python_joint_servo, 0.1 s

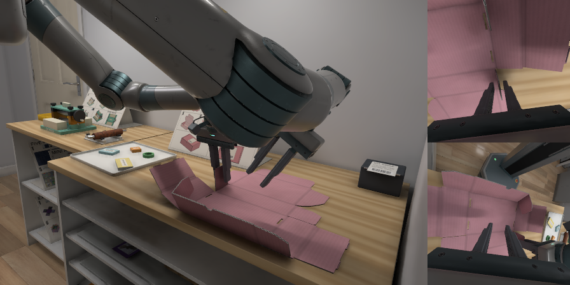R joints 41 38 -45 80 83 -93 7, 574 -243 116, -25 45 -86, -28 82 50, 36. L joints 40 0 -63 76 22 -93 79, 606 -51 41, 23 8 -97, -34 94 0, 26. Torso joints 906. Base. Camera 104 -730 375, 55 80 -26, 83 -56 4
right.servo_j([0.715, 0.656, -0.779, 1.393, 1.441, -1.622, 0.126])
right.gripper.move(0.036)
left.servo_j([0.705, 0.005, -1.095, 1.333, 0.377, -1.631, 1.374])
left.gripper.move(0.026)
torso.move(0.906)
base.move(0.000, 0.000, 0.000)

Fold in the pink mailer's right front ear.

right.servo_j([0.638, 0.779, -0.772, 1.577, 1.367, -1.567, 0.175])
right.gripper.move(0.024)
left.servo_j([0.713, 0.007, -1.088, 1.365, 0.383, -1.665, 1.379])
